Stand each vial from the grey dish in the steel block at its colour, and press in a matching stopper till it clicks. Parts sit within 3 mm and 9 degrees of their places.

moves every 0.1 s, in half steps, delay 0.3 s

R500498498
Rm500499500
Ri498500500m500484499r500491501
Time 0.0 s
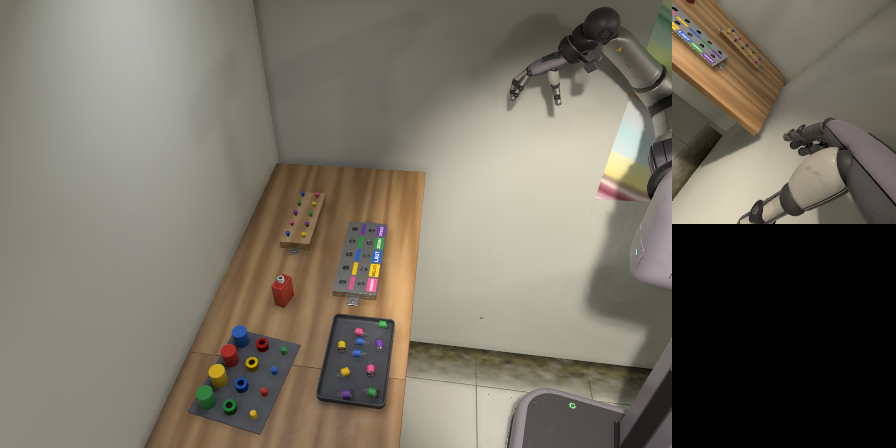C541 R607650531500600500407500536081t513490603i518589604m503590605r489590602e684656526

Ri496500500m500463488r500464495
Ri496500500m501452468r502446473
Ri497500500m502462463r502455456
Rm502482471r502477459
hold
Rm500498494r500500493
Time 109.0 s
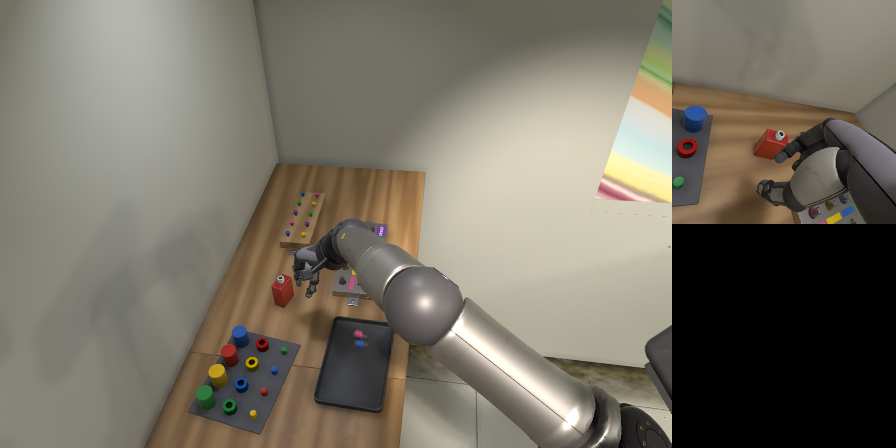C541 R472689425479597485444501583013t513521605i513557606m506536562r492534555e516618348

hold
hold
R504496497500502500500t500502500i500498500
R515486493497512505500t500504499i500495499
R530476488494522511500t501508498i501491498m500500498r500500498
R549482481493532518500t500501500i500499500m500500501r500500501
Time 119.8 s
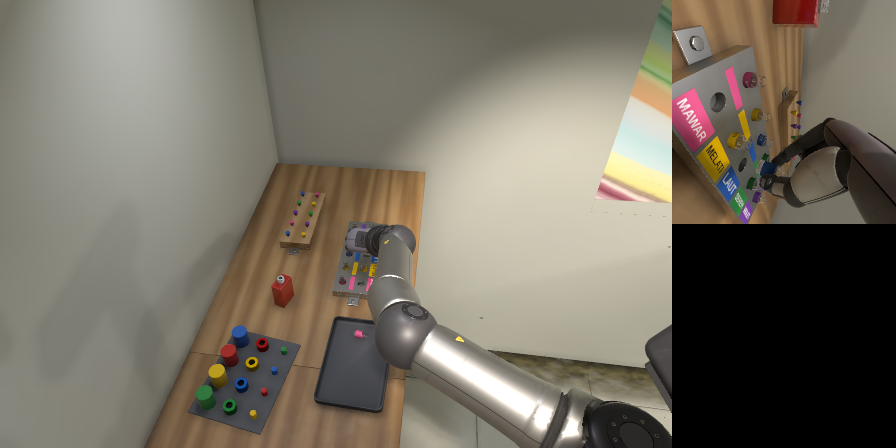C541 R504704467519572567404500528004t514526604i514550606m506538555r492536548e516648362

hold
R502498498
hold
R502502498
R500506498
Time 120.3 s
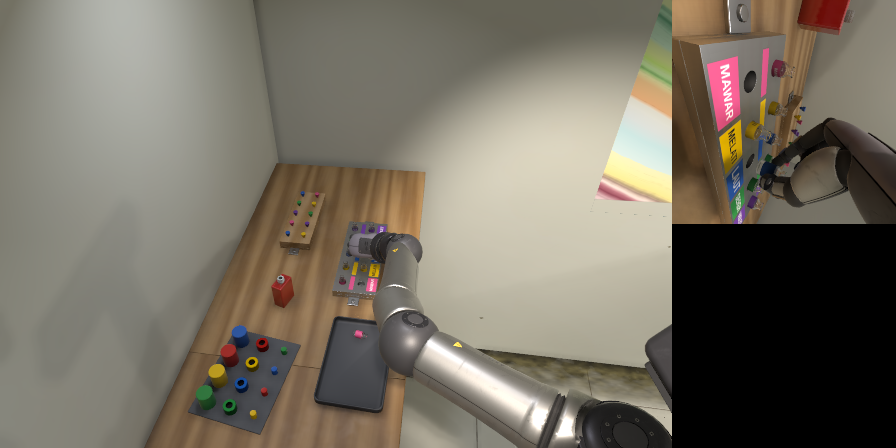C541 R504707470514564575402500518004t514526604i513550606m506537556r492535550e518654364

R499510496
R499512496
R500512498
R500512498
R502510498
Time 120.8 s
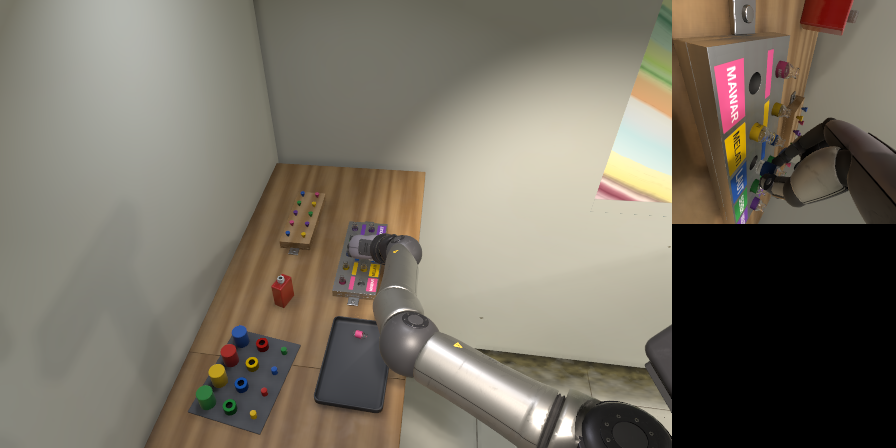C541 R504709470514564575402500518004t514526604i513550606m506537557r492535550e518655364

Rt499505499r500500501
hold
hold
R500498498
hold
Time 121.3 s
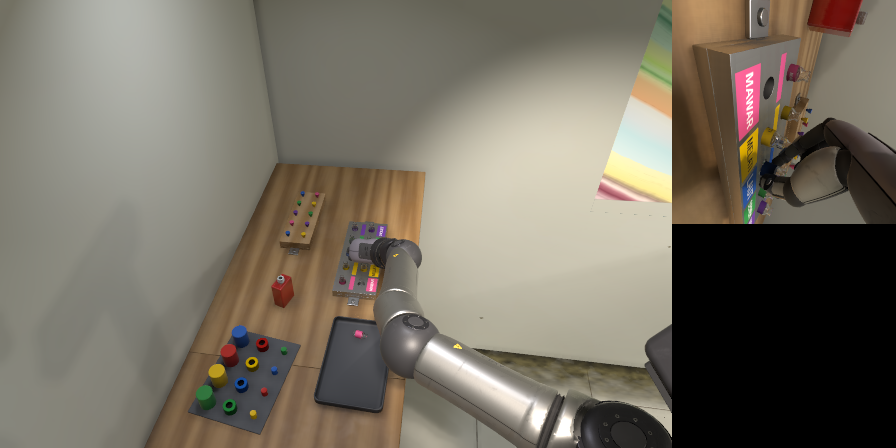C541 R504711470514564575402500518004t513526605i513550606m506537557r492535551e518656364

hold
R502502498t500503499i500496499
R502506498t500501500i500499500
Rt500499500i500501500
R502500498t500498500i500502500
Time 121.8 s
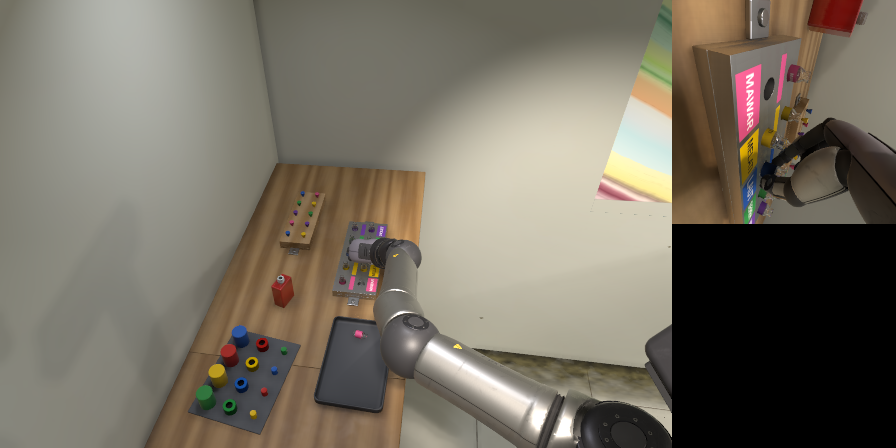C541 R504711470514564575402500518004t513526605i513550606m506537557r492535551e518656364

R502494498t500497500i500503500
R502486498t500495500i499504500
R500474498498504500500i499507499m500500502r500499502e496490499
R500460498492508501500t500498500i500505499m500501503r500499503
R497454494485518505500r500499504
